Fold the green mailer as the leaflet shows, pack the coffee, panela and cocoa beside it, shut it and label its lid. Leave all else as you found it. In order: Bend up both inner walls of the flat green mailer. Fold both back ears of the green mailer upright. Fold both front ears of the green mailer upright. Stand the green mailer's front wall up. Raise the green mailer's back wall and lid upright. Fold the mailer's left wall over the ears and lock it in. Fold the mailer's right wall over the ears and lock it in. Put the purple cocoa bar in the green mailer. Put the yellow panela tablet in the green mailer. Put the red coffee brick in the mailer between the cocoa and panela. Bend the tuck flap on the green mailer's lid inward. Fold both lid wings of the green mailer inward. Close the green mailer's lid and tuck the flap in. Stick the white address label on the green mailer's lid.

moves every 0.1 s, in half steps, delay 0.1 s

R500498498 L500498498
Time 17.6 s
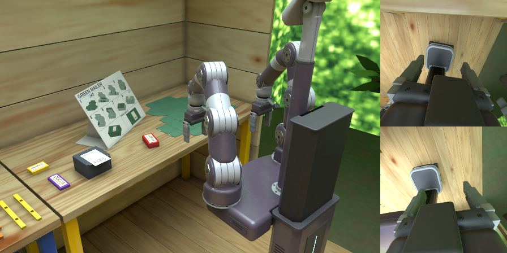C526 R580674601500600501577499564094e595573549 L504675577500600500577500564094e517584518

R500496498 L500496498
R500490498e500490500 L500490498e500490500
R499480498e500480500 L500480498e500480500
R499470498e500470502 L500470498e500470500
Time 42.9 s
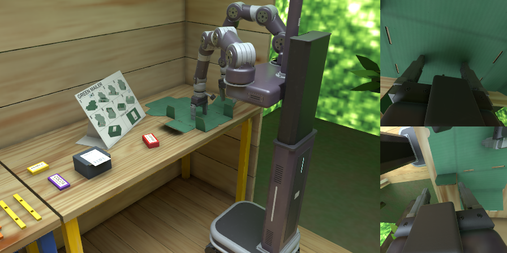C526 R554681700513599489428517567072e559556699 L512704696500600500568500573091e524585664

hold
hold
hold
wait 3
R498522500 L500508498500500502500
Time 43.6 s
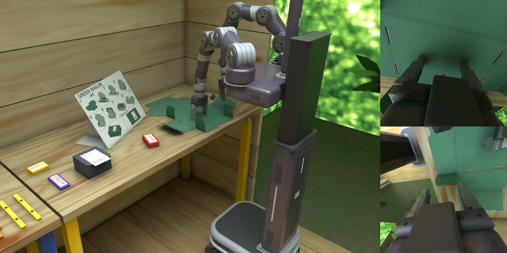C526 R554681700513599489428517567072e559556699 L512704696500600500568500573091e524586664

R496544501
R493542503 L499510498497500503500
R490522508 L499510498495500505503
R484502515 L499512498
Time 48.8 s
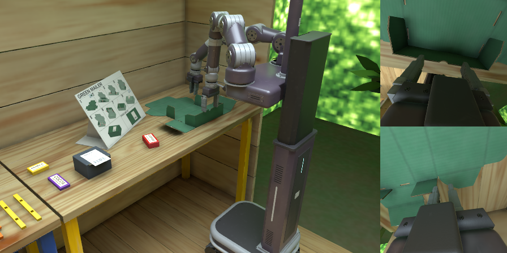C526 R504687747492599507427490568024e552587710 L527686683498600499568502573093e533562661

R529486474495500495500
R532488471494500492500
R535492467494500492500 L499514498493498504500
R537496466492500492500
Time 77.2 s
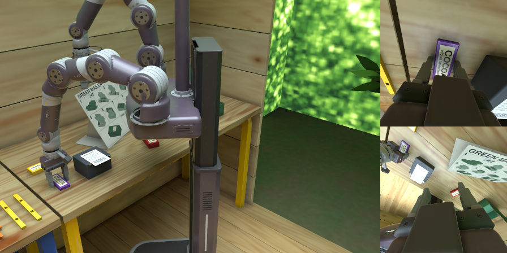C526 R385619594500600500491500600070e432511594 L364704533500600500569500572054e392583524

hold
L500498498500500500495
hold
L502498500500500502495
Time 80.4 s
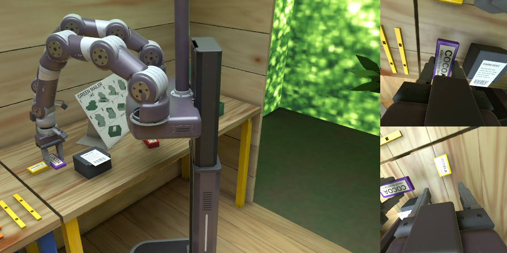C526 R339671562489599488432501574070e387555579 L364679533500600500569500572044e396560522

R453554464496480507500
R477524482497490505500
hold
hold
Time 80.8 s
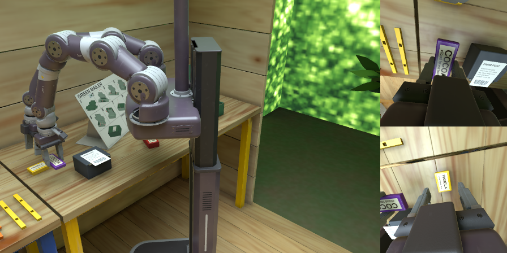C526 R331681556487598484424500565070e382570576 L364679533500600500569500572044e396560522

hold
hold
R501524496
R501548494
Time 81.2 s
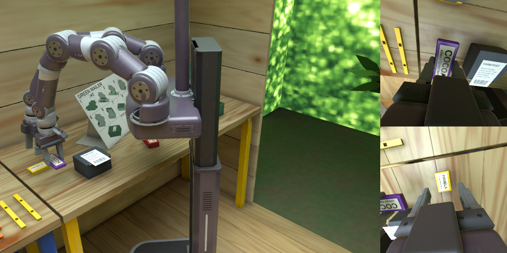C526 R331682556486598484424500565070e382572576 L364679533500600500569500572044e396560522

R504558493
R504558493
R503558497
R502554499
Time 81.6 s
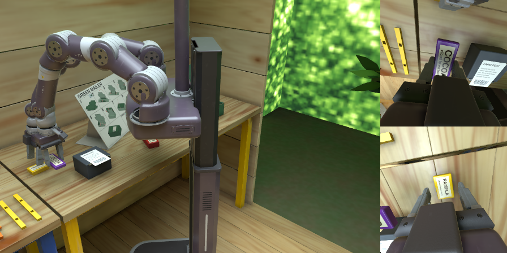C526 R332696554487598484424500565070e381584575 L364679533500600500569500572044e396560522

R502542499
R502530499502500500495
R502514500
R502502500500500502495
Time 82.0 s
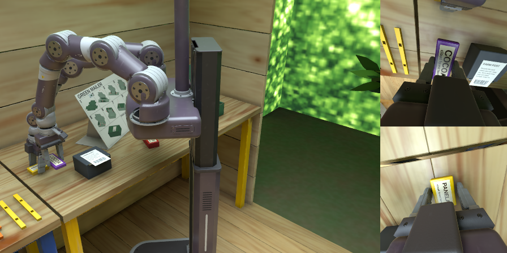C526 R332703554487598485424500565065e381591575 L364679533500600500569500572044e396560522

hold
R502498499500500500495
hold
R502498500500500500495
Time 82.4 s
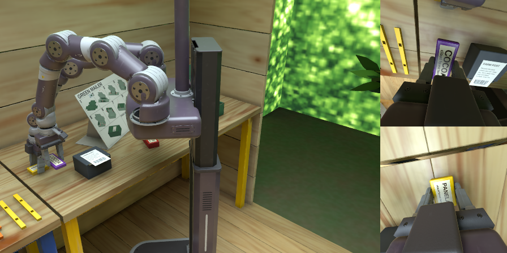C526 R332703554487598485424500565055e381591575 L364679533500600500569500572044e396560522

hold
R502498500500500500495
hold
R502492499 L506496493500496500500
R502470499 L524492458500482500500
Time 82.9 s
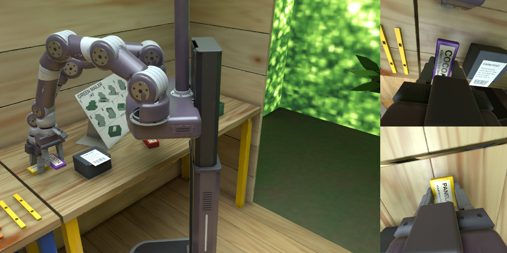C526 R332703554487598485424500565051e381592575 L364679533500600500569500572044e396560522

R504446501 L545488422500464500500
R510430502500502500500 L558486403500456500500
R517426508500506498500 L561486401498456500500
R535424525503514497500 L559486401498456500500
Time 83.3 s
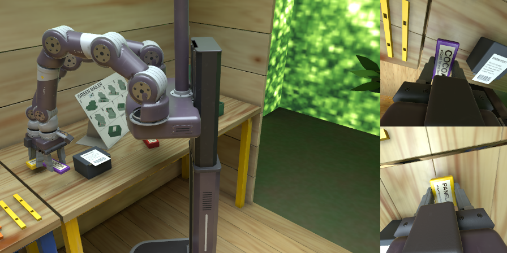C526 R332694555486598484424500566051e381582575 L371677519500600501552499586044e397555514

R552422539503520495500 L558486403498454500500
R561420545504524493500 L558486403498454500500
R563418548504526491500 L558484403500454500500
R563418546504526491500 L556484402500456498500
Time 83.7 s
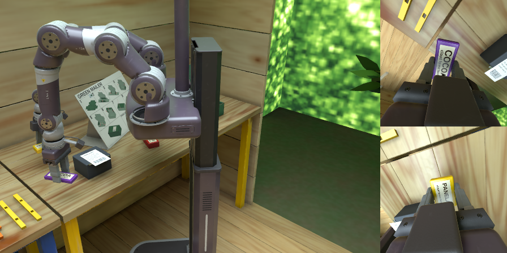C526 R341677562487598488434500575051e385561578 L384675498500600500520500598044e400549498

R563418546504524491500 L553486408499458498500
R563420546504524493500 L536492443498474500500
R563420546504526493500 L515496479
R565420548502526490500 L502498499500498500500
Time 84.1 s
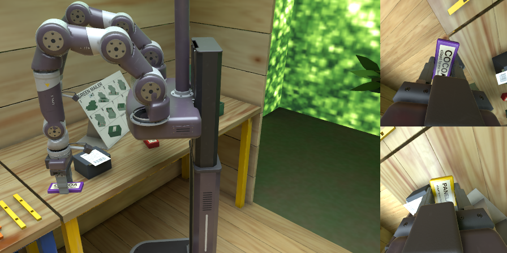C526 R354660571489599492449501586051e394542583 L394672481500600500492500600044e405545484

R564418550502526490500
R563420548504526493500 L501498502500500500500
R563418546504526493500
R564418544504526491500
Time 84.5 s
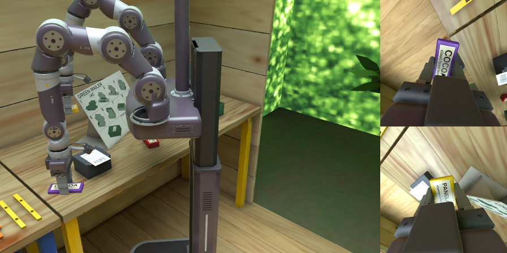C526 R368641583493600496469502595051e412523590 L394672481500600500492500600044e405546483

R563418546504526491500
R563418546504524491500
R560424543504524493500
R537454527503516495500
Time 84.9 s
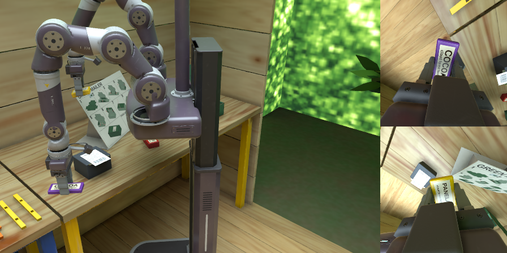C526 R381623593498600499487501599051e431512594 L394672481500600500492500600044e405546483

R514484510
hold
R500498500
hold
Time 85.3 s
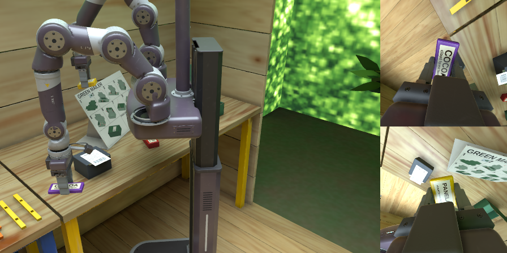C526 R384620595500600500492500600051e432511594 L394672480500600500492500600044e405546483

B497497496
B493491490
B487485483
B482479475
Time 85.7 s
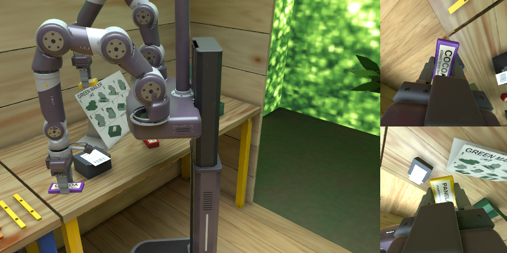C526 R386619597500600501493499600051e434511596 L394672483500600500493500600044e405546486

B477474468
B472468462
B468464457
B464460451
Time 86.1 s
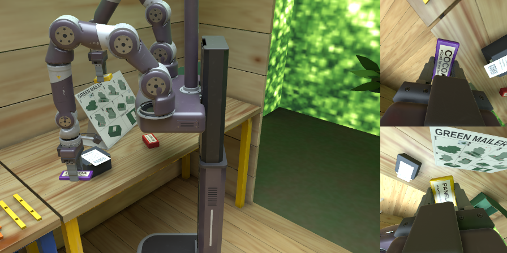C526 R400620617500600500502500600051e448511612 L397672502500600500502500600044e409545504

B460457447
B457454443
B454451439
B453449437
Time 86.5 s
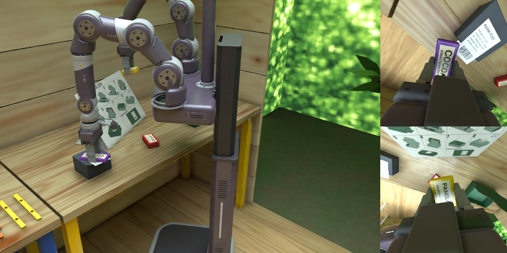C526 R428620648500600500518500598051e474511635 L407672535500600500518500598044e419545535

B452448436
B451448436
B451448436
B453449437
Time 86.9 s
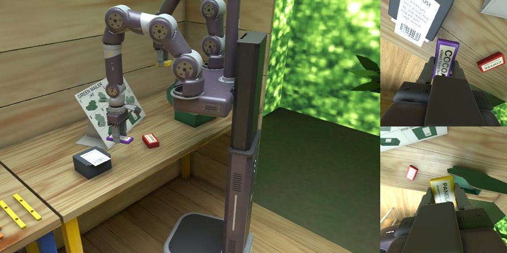C526 R473620682500600500539500592051e520511661 L429672576500600500539500592044e443545577

B454450438
B456453442
B458455444
B463459449
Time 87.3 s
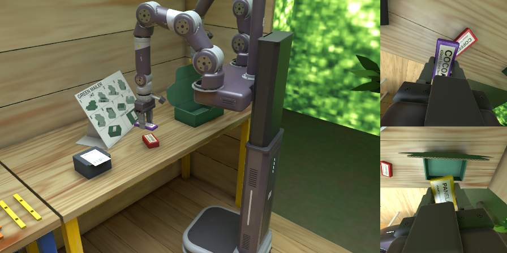C526 R511620701500600500553500585051e549511671 L450672604500600500553500585044e461546599

B466463454
B470467460
B475472466
B480477473
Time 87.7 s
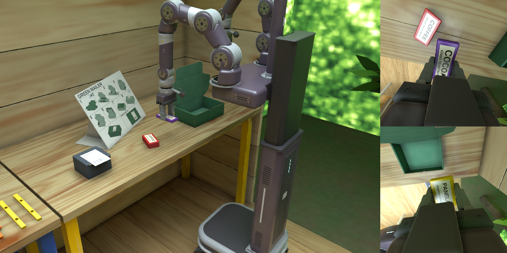C526 R550620712500600500566500576051e585511678 L475672626500600500566500576044e486546621

B485483480
B491488487
B496495493
hold
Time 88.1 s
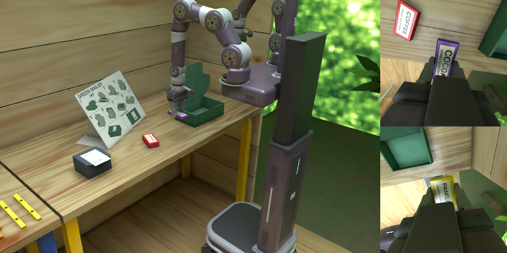C526 R565619715500600500570500572051e595511678 L485672633500600500570500572044e493546626

hold
hold
hold
hold
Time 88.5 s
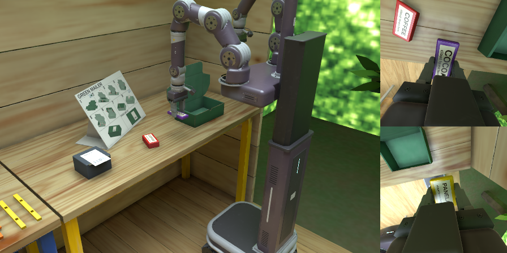C526 R564620715501600500570499572051e595511678 L484672632500600500570500572044e493546626

hold
hold
hold
R474534496503500503500 L514502538
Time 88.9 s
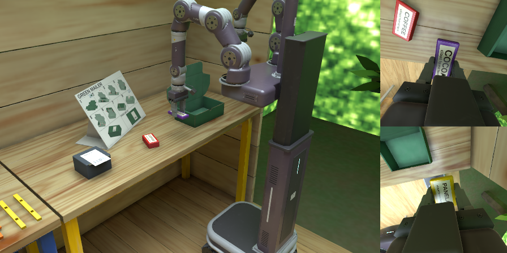C526 R564620715500600500570500572051e595511678 L484672633500600500570500572044e493546626

R450568494505500505500 L529504579
R439584496506500508500 L533504596
R437584495506500508500 L532504598
R440582492506500508500 L533504594
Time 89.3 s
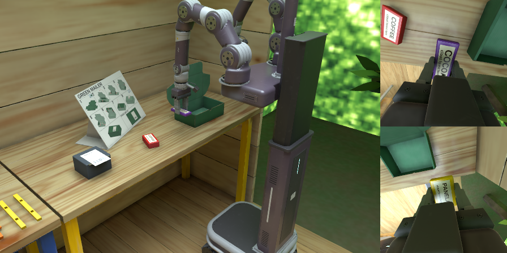C526 R553634714497600504570499572051e581520687 L489673648500600499570501572044e501548639

R439582490508498510500 L535504593
R439580490505498512500 L535504593
R439582490504500511500 L535506595
R438584491504500511500 L531514594502498499500
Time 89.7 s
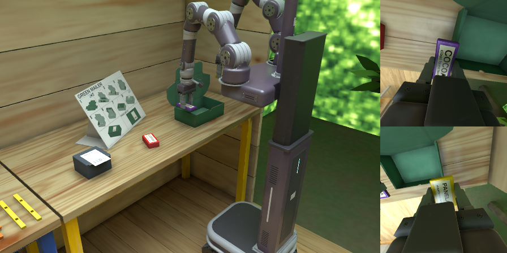C526 R540652712491599507569501572051e566533692 L496675669500600499570501572044e510552650

R438584493504498511500 L529528585
R442586492504498509500 L521554558
R448588492504500507500 L511580531
R463592491503500505500 L504594511
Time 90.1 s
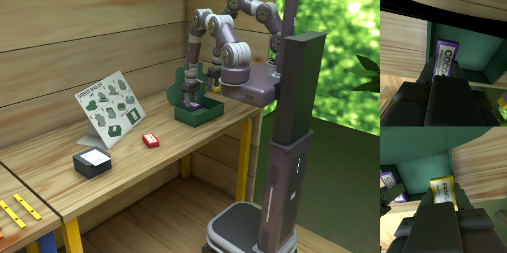C526 R529669711485599509569504572051e557546694 L501682683500600499569500572044e514561657

R479598493501500504500 L502594500
R491602496 L503572497
R499598498 L502546499
R503574497 L500520498
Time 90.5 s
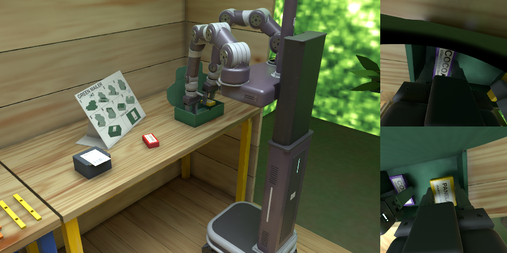C526 R523691710483598510569505572051e549566696 L501701685501600500569500572044e513579660

R503546497 L500506498500500500510
R503520497 L501500496500500500508
R502506499502500500510 L501498496
R500500498502500500509 L500490498
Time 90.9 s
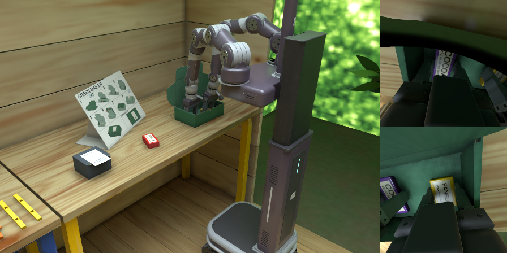C526 R523702710482598510569505573051e547578697 L501704685500600500569500572053e512581660

R500498498 L500478498
R500490498 L502448499
R502478499 L502418500
R502448499 L500402498
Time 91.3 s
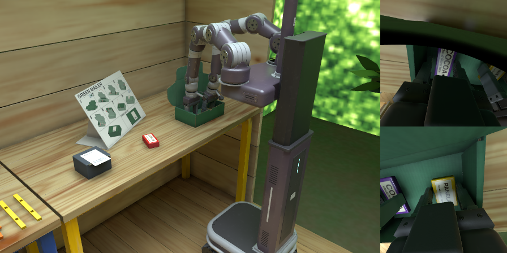C526 R523702710482598510569505573060e547577697 L501698685500600500569500572053e513576660

R502418499 L497404493500502500503
R500402498 L482426473500506500500
R506406499499500498500 L462456446498508500503
R542434506497500493500 L445480427498510500500
